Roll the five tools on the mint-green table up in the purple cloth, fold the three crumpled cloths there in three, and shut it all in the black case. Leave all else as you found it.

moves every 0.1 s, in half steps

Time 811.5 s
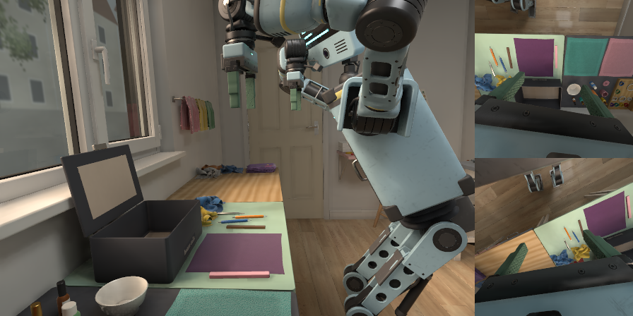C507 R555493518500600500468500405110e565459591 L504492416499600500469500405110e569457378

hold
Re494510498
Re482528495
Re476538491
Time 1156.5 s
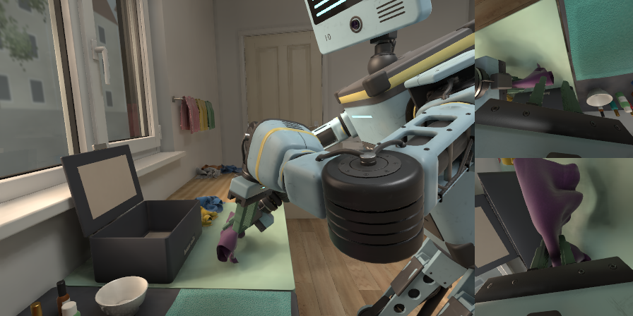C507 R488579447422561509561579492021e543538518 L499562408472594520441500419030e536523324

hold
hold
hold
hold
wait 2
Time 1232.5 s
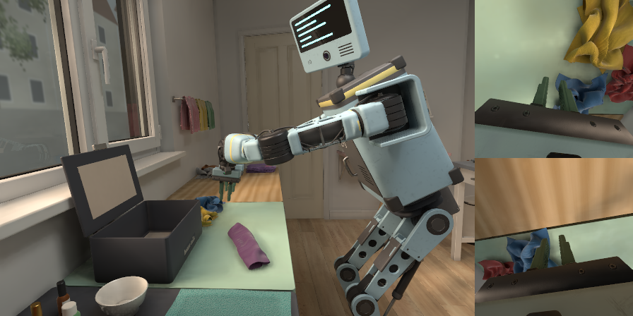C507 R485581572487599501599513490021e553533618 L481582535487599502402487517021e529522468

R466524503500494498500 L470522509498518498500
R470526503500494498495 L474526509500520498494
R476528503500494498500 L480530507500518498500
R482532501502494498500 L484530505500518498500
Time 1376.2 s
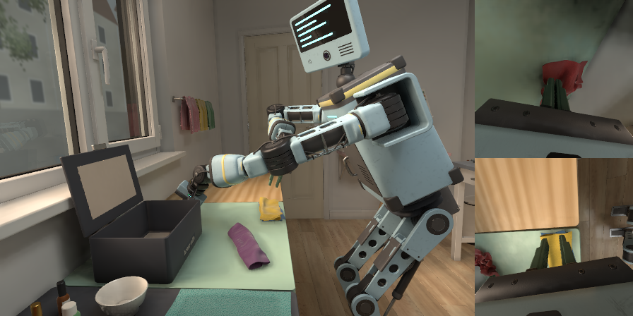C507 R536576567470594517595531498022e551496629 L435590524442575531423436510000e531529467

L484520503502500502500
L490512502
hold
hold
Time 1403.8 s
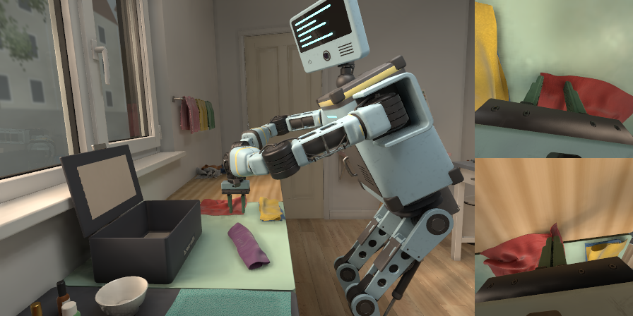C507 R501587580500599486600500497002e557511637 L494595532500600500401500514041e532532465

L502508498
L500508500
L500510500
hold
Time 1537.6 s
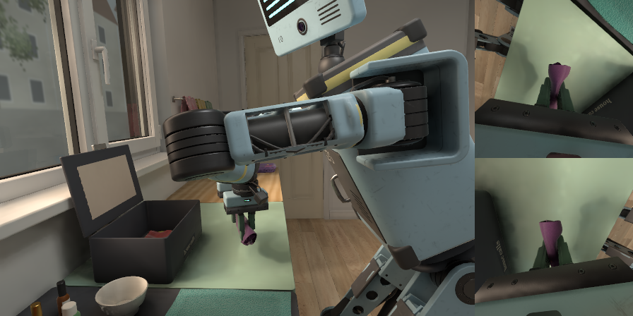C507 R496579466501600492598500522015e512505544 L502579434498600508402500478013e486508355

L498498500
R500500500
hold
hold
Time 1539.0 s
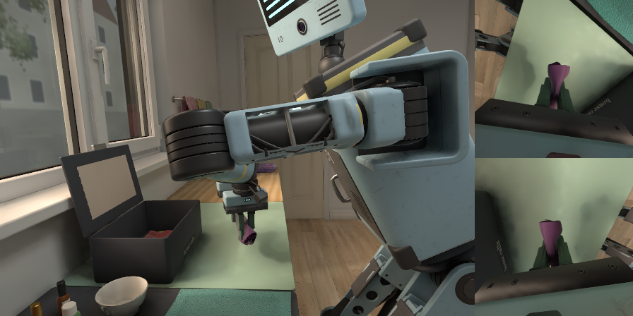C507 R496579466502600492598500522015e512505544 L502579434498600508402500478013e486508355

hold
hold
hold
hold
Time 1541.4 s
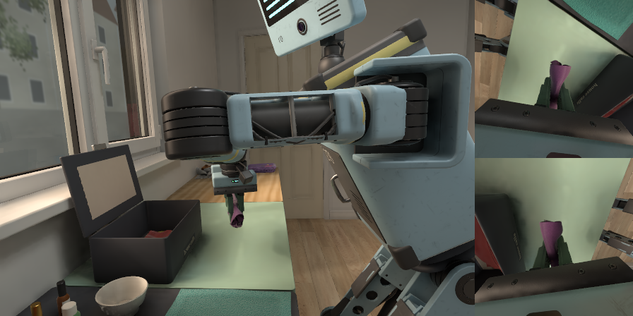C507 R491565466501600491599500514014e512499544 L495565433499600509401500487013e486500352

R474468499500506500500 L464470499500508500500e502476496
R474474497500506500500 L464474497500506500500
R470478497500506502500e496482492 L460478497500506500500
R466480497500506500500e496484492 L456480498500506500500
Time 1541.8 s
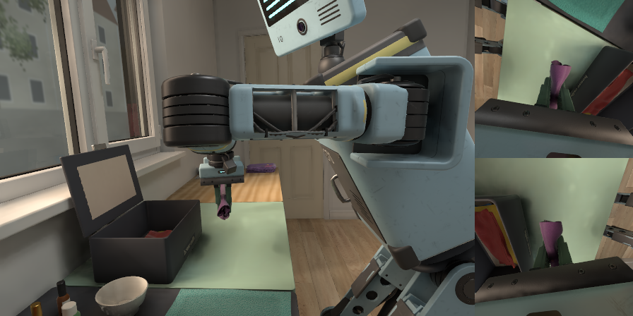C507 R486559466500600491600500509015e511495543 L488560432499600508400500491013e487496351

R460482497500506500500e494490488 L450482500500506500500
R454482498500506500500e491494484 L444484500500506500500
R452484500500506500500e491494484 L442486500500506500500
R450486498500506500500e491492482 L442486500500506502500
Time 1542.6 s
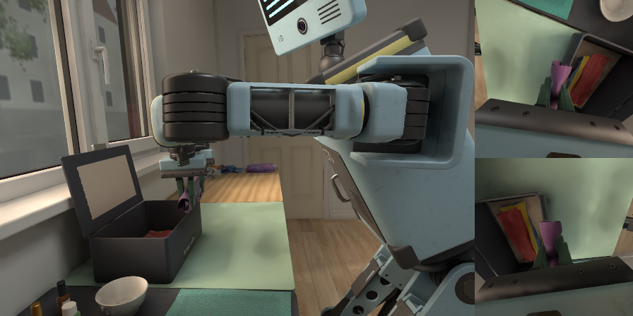C507 R465553465500600491600500499015e507493535 L463554432501600508400501502013e486495354

R448500502500504500500 L444500504500504502500
R448502502 L442502504
R446504502498502502500 L440504504502502500500
R446508502498502502500 L440506504502504500500e495504528
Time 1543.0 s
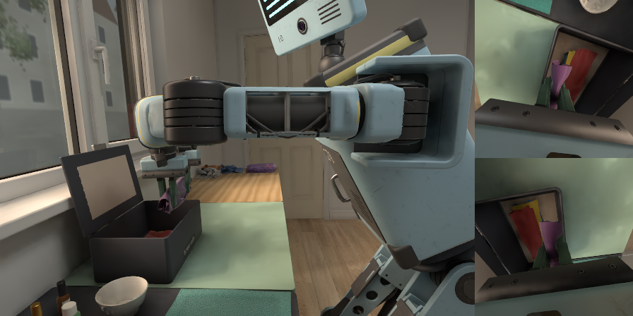C507 R453553466499600491600500496015e504495529 L450554433501600508400501504013e485496359

R446510502500502500500 L442508504500504502500e495502532
R448510502500502500500 L442508504e495504536
R452510502500502500500 L448510504500502502500e493508540
R456514504 L454512506e497510536
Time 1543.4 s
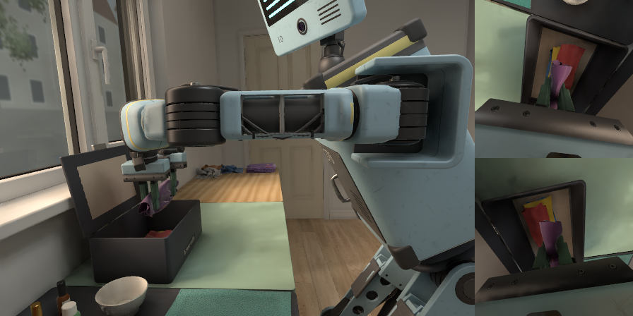C507 R442555467499600491600500493015e502497521 L438556434501600508400501507013e484497367

R464514503500502502500 L462512505500502502500e497510532
R472516501 L468514503e499510526
R478520501 L476520503e499512524
R480524501 L480524503
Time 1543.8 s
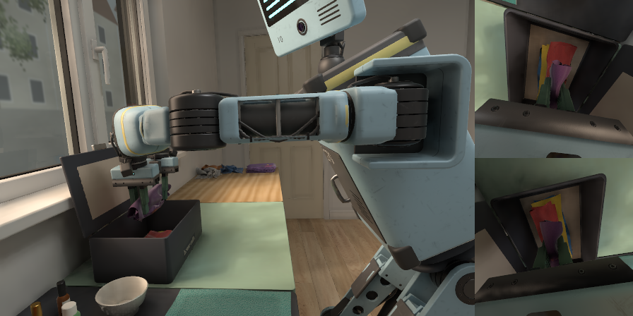C507 R436558467498600491600501492015e500499516 L431559434501600508400500508013e484500374

R484534501 L482532503
R486540501 L484538503
R488542500 L486540503
R490544500 L490540502
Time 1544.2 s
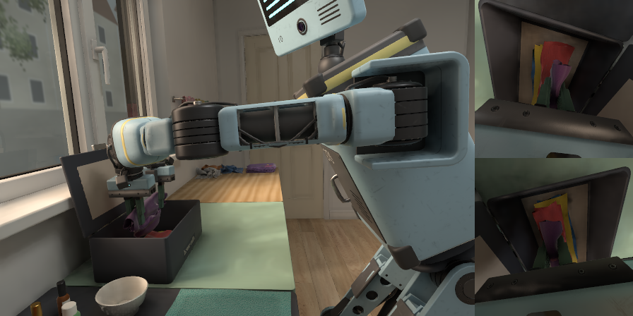C507 R432566468498600491600501492015e500504511 L428567435501600508400500508013e484504378

R494540500 L492538502
R498536498 L494534500500500500500
R500532498e498510490 L498530502
R502530500 L500526502
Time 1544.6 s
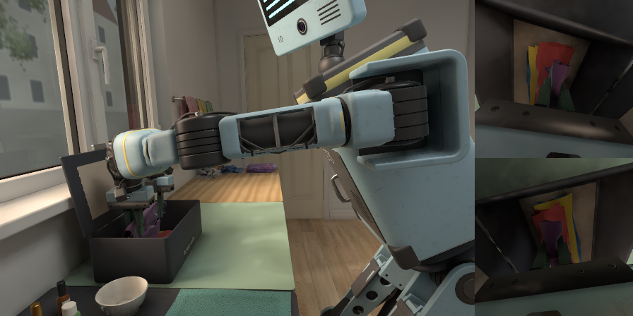C507 R431573468498600491600501492015e499508509 L427574435501600508400500508013e485509381

R502524498 L500524500
R504524498 L502524500
R502520498 L502520500
R502516498 L500514500
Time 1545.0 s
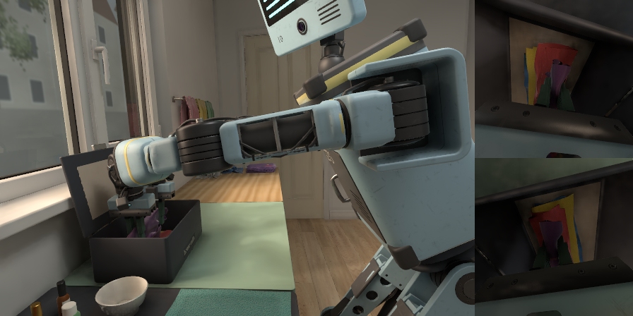C507 R431578468498600491600501492015e500510508 L427579435501600508400500508013e485512381

R502512498 L500510500
R502508500 L502508500
hold
hold
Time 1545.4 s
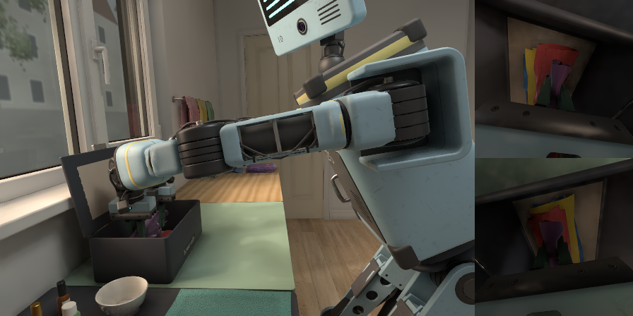C507 R432580468498600491600501492015e500511508 L428581435501600508400500508013e485512381

hold
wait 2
R504500498 L500500500
R506500498 L504500500
R508500498 L506500500
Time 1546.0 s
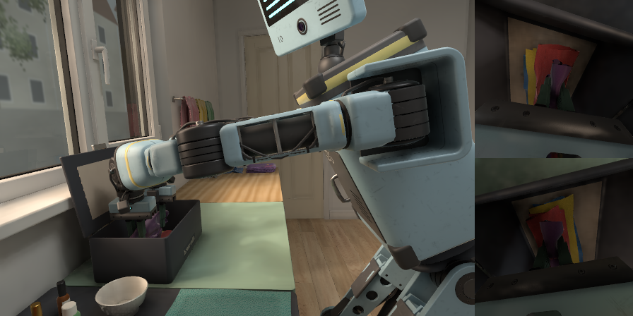C507 R432580468498600491600501492015e500511509 L428581435501600508400500508013e485512380

R508502498500498498500 L508502500
R510504500 L510502500502500502500
R510504498 L510504500e497494482
R510504498 L508504498
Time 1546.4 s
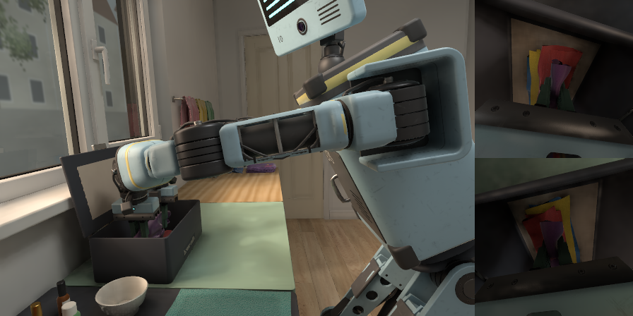C507 R434581467499600491600500492015e500512510 L430582434500600509400499508013e485512377

R510506500502500500500 L508504500
R508506500 L508504500
R508506498 L508508500
R508508498 L506508500
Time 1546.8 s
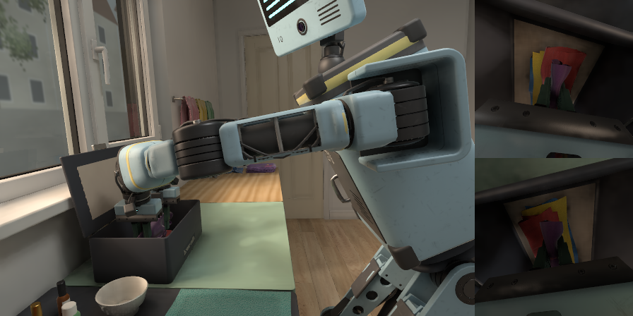C507 R436582467499600492600500492015e500512512 L432583434500600509400499508013e485512375

R508508500 L506508500
R506508500 L506508500
R504510500 L504510500
R504510500 L502510500
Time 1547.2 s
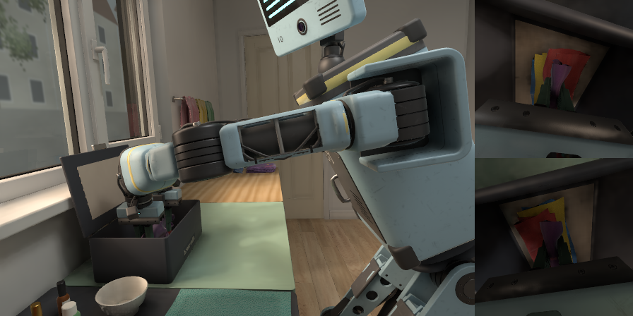C507 R437584467499600492600500492015e501513513 L433584434500600509400499508013e485513374

R502508500 L502508500
R502506500 L500506502
L500504500
R500502500
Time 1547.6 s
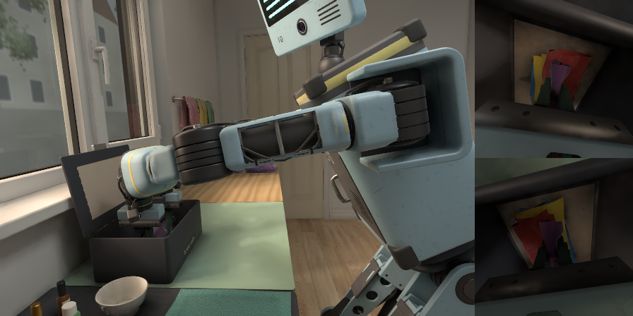C507 R437586467499600492600500492015e501514513 L433586434500600509400499508013e485514374

hold
hold
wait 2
R502500500498498500493 L500500500500498500493
R502500500498498500497 L500500500500498500493
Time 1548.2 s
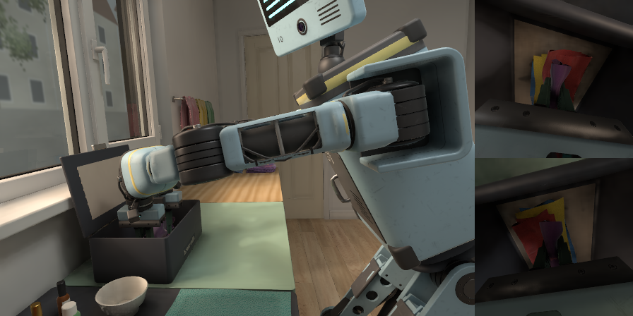C507 R437586467499600492600500492014e501514513 L433586434500600509400499508013e485514374

L500500502500500500497
R500498500500500500505 L498500502500500500508
hold
R500500500500500500506 L502498500500498500507
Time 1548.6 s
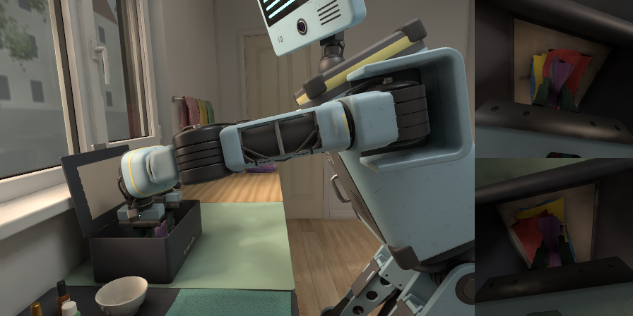C507 R437586467499600491600500492020e501514513 L433586434500600509400499508019e485514375

R500500500
R500500500500500500506 L500500498498500500506
hold
R500498500500500500507 L500498500500500500506
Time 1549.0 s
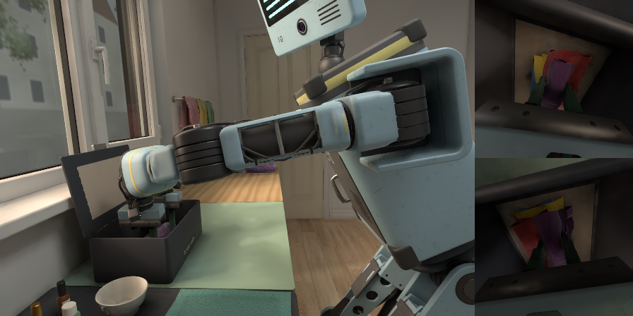C507 R437586467499600491600500492032e501514513 L433586434500600508400500507032e485514375

hold
R500498500500500500506 L500498500500500500507
R500498500 L500498502
R500498500500500500506 L500498502500500500506
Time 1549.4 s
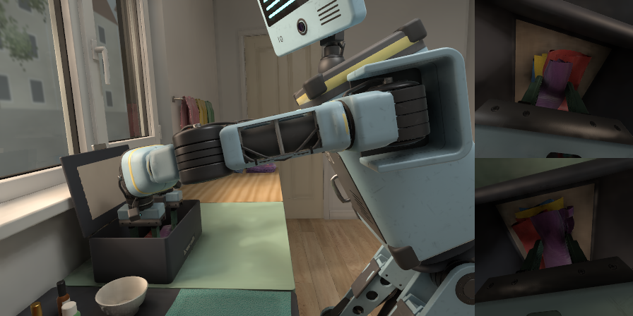C507 R437585467499600491600500492045e501514513 L433585434500600508400500507045e485514375

R500498500 L500498500
R500496500500500500507 L500496498500500500507
hold
R500496500500500500506 L500496500500500500506
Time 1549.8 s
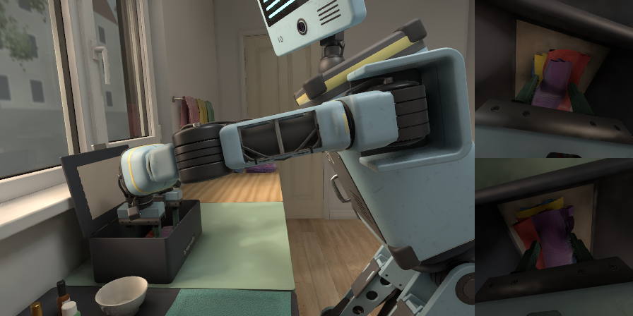C507 R437584467499600491600500492058e501513513 L433585434500600508400499507058e485513374

R500496500
L500496500
hold
hold
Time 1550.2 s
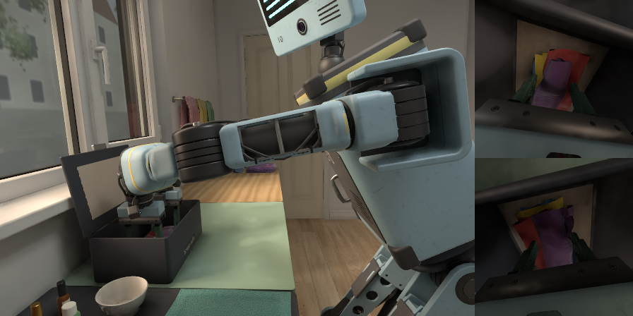C507 R437584467499600491600500492064e501513513 L433584434500600508400499507064e485513374

hold
hold
hold
hold
R500490500 L500492500
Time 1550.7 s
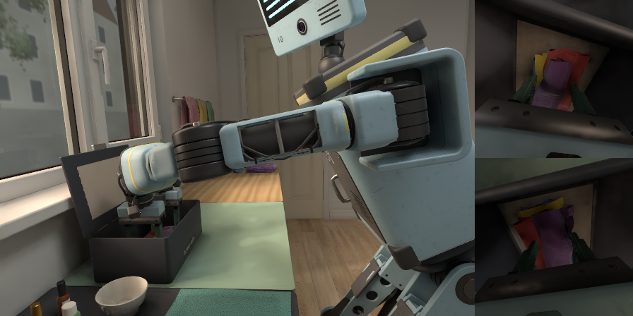C507 R437584467499600491600500492064e501513513 L433584434500600508400499507064e485513374

R500482500500500500503 L500482500
R500472500 L500472500
R500466500e498474506 L500466500500500498503
R498460502 L500462500
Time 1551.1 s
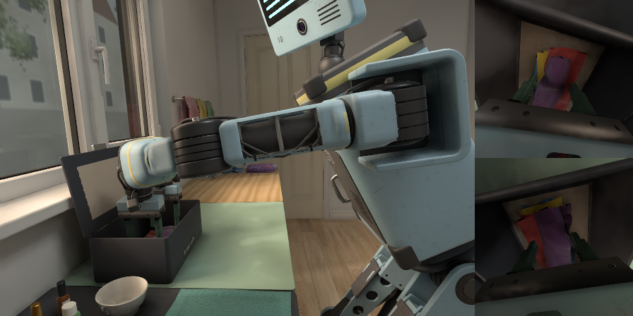C507 R437580467499600491600500492067e501510515 L433580434500600508400500507064e484510373

R500460502 L500460498502502500500
R500460500 L500462498
R500460500498500500500 L500462498e500474490
R500462502496500504500 L502464498502500502500
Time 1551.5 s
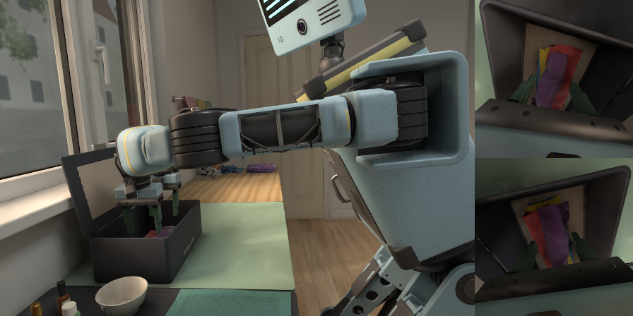C507 R437570467499600491600500492067e500505516 L433570434500600509400500508067e484506371

R502464506494500506500 L502464496504500506500
R504464510492500508500 L504464492504500506500
R506466512492500508500 L504464490504500506500
R509468518492500506500 L505466486506500506500
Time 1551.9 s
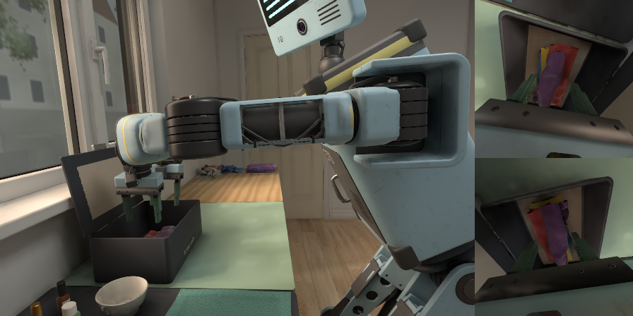C507 R438562469493599486600506492067e503501524 L434562432496599512400495508067e484502365

R511466520492500506500 L507468486506500508500
R511466524492500508500e520482549 L509466482506500508500
R513468526492498508500e522484549 L509468482504502506500
R515474525492498506500e522486545 L509472480504502506500
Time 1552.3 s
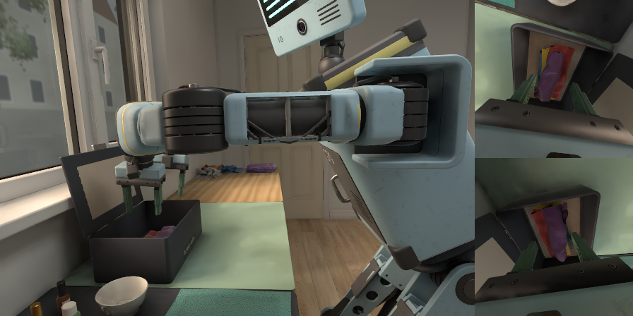C507 R441555474487597480599511492067e507498534 L436555429491598517401489508067e485499357

R513476522494500504500 L509478484504500504500
R509484518496500502500 L508484488502500502500
R506490512496500502500 L504490492502500502500
hold
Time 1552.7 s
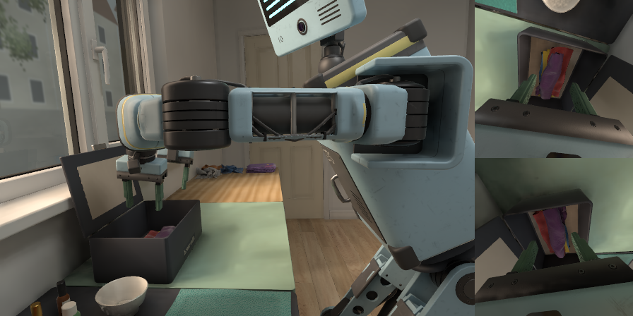C507 R443551477485596477599513492067e510497541 L437552426488598518401487508067e487497351

L500498498
hold
hold
R504496504502500502500 L500488504500500502500
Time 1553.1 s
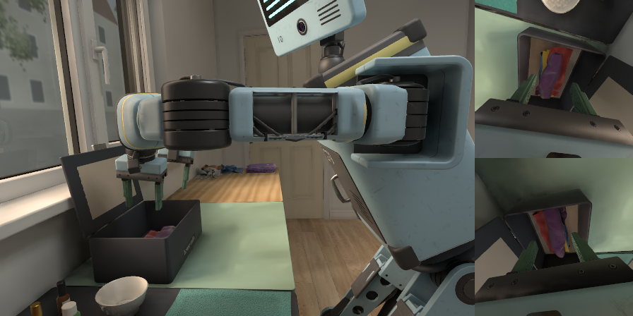C507 R443551478485596477599514492067e510497541 L437551426488597519401486508067e487497351

R512490510 L498474508502502506494e502480498
R521482515502502502500 L496456512504504510500
R527480519502504504500 L493446514504504512495
R531480523502502506500 L491442518505502514500
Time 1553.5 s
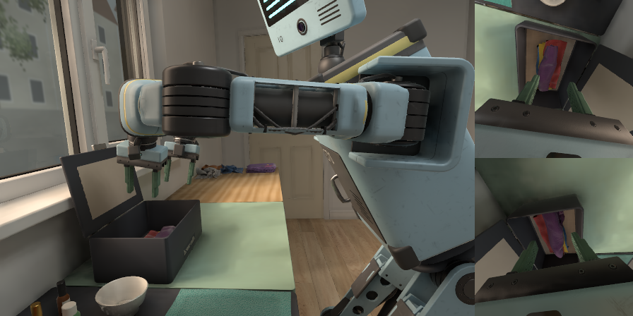C507 R448547481481596479598517490067e513495545 L436541428481596522403479510056e487492350

R535480525504502504500 L487440522507504516495
R539482527504504504500 L485442523507504516500
R541484527504504504500 L483442523507504516497
R543488528502502504500 L483444525507504514500e500476512
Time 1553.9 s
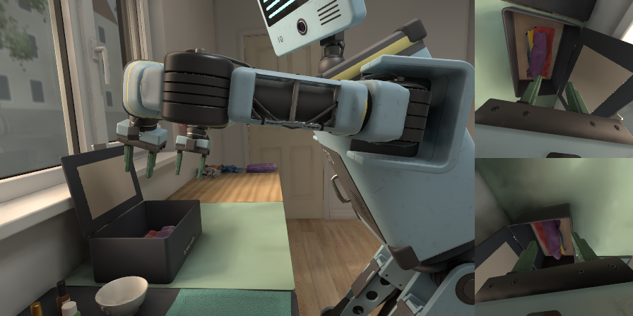C507 R456544487478596482597521489067e519492553 L433529433471592527406467511048e488488352

R545488528502500504500 L481444527507502514496e501470516
R547490530502500504500 L475446529507502516500
R551494530504500504500 L471450531505502516497
R555494532504500504500 L467450533507502516500
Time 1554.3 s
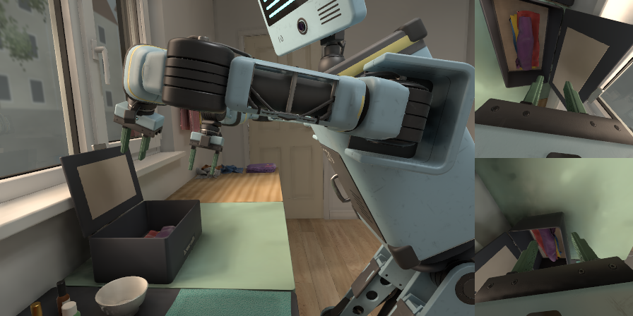C507 R467542493474595484596524489067e528491561 L427517440462587532411457511041e487483356

R557494534502502504500 L465452535507502514497
R557494534502502504500e553494538 L465458533507502514500
R555496532504500504500 L465462533507502514500
R553498532504500504500 L463470531505502514500
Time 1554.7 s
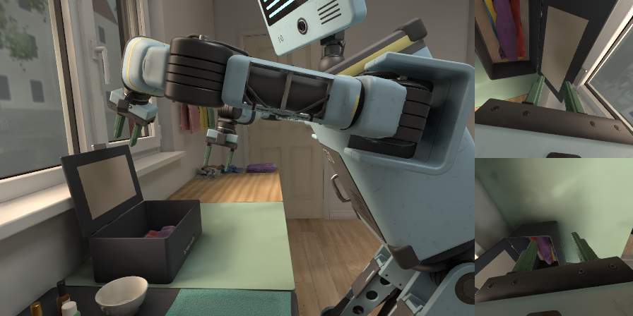C507 R479541500471595487595528489067e539491569 L420509447454581536415448510038e487481363

R551500532504500504500 L461476529502500512497
R549500530504502504500 L465482527500500510500
R541500527 L469486523500500506500
R531500519502500500500 L477492515500500506500
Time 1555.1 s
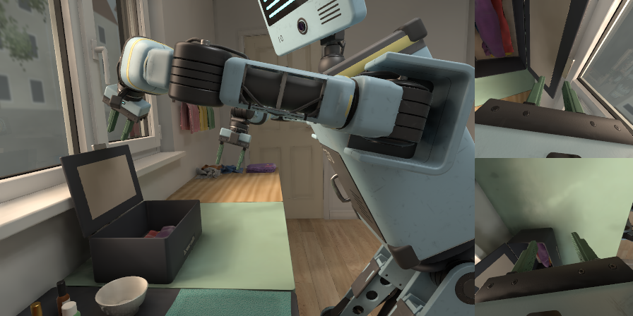C507 R489541506468594489595531489067e550492575 L413505452450578537419443510035e486480371

R520500511502500500500 L484496509
L492498504
R502500502
hold
L500500500
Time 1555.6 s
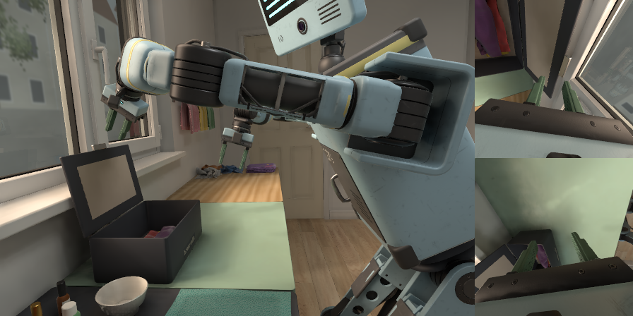C507 R491541508468594490595531489067e553493576 L411505453448577537419442510035e486480374

hold
hold
R496500494500506498500
R490500488500512496495
R483502483500520494500
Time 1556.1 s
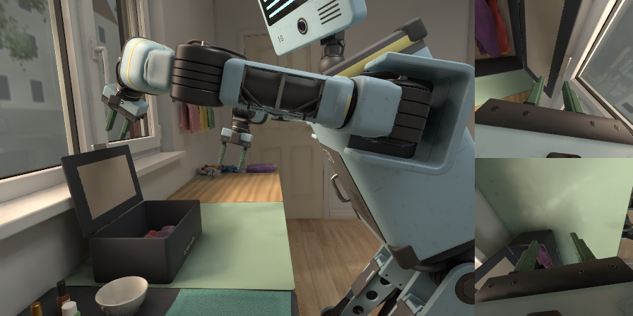C507 R489541506470595491594529483062e550492575 L411505453448577537419442510035e486480374

R479502477500526492495
R477502475500530490500e443480466
R475504473500532490496
R475504473500532490500
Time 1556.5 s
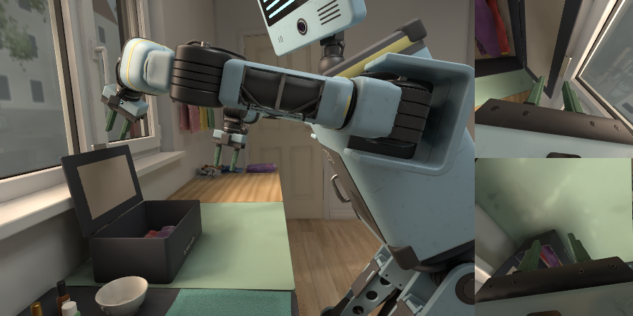C507 R484542500475597497590522462053e539489569 L411505453448577537419442510035e486480374

R475506473500532490496
R475506473500532490500
R475506473500532490496
R473506473500532488500
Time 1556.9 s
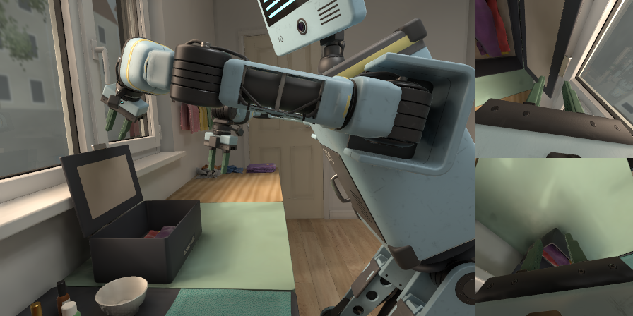C507 R479543495483599502580515441045e528488561 L411505453448577537419442510035e486480374

R473508473500532488496
R475508473500532490500
R475508473500532492496
R473508473502532492500e464496457
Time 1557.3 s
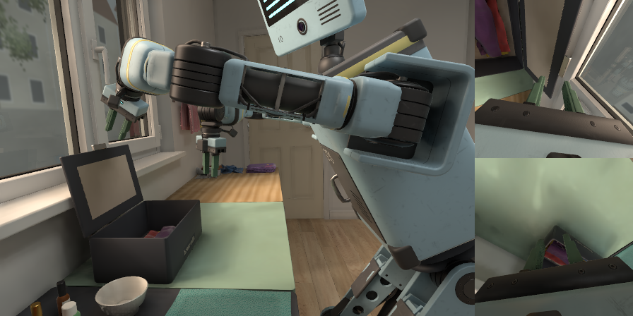C507 R473545489492600505564509424037e520488553 L411505453448577537419442510035e486480374

R471508471504532492496e464492451 Le504496498
R467508469506532494500
R465510469506532494497
R465516469506534494500
